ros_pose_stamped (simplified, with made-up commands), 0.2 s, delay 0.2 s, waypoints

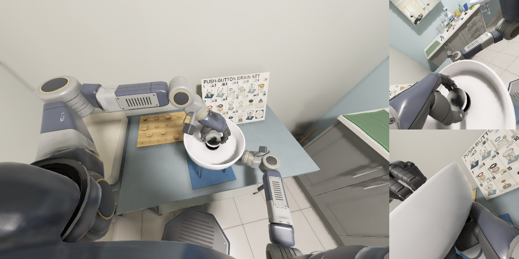R 403 6 138, -42 90 -14, 91 42 0, 15, tips 14 27 124, 16 68 126, 7 46 63, -10 43 56, -22 42 51. L 401 12 235, 0 1 -100, -20 98 1, 52, tips 16 -14 125, 24 -81 125, 7 -81 125, -10 -41 61, -22 -40 55. Base. Head 13 52. Camera 106 17 660, 60 14 -79, 23 -97 0
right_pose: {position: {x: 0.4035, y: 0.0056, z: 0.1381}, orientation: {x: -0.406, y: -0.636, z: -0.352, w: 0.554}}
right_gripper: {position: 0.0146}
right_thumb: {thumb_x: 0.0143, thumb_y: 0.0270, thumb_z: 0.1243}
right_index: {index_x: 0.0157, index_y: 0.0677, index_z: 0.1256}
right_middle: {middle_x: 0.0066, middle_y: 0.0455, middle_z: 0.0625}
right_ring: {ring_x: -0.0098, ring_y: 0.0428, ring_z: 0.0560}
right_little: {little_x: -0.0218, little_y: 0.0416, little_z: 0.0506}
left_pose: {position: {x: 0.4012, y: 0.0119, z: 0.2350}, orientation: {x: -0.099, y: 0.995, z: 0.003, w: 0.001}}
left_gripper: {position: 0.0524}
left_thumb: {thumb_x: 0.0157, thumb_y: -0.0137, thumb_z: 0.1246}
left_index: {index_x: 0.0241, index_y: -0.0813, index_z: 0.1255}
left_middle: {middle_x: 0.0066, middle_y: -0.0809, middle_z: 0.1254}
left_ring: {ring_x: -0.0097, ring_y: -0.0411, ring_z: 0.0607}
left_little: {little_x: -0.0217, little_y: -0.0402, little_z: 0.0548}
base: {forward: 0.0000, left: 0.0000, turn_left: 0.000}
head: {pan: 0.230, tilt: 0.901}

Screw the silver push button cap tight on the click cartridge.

right_pose: {position: {x: 0.4035, y: 0.0053, z: 0.1378}, orientation: {x: -0.407, y: -0.639, z: -0.352, w: 0.550}}
right_gripper: {position: 0.0004}
right_thumb: {thumb_x: 0.0153, thumb_y: 0.0420, thumb_z: 0.1203}
right_index: {index_x: 0.0173, index_y: 0.0510, index_z: 0.1201}
right_middle: {middle_x: 0.0066, middle_y: 0.0448, middle_z: 0.0634}
right_ring: {ring_x: -0.0100, ring_y: 0.0426, ring_z: 0.0559}
right_little: {little_x: -0.0215, little_y: 0.0416, little_z: 0.0505}
left_pose: {position: {x: 0.4020, y: 0.0119, z: 0.2355}, orientation: {x: 0.281, y: 0.960, z: 0.004, w: 0.001}}
left_gripper: {position: 0.0373}
left_thumb: {thumb_x: 0.0146, thumb_y: -0.0194, thumb_z: 0.1235}
left_index: {index_x: 0.0232, index_y: -0.0755, index_z: 0.1246}
left_middle: {middle_x: 0.0061, middle_y: -0.0786, middle_z: 0.1249}
left_ring: {ring_x: -0.0098, ring_y: -0.0414, ring_z: 0.0602}
left_little: {little_x: -0.0212, little_y: -0.0407, little_z: 0.0544}
base: {forward: -0.0002, left: -0.0001, turn_left: 0.000}
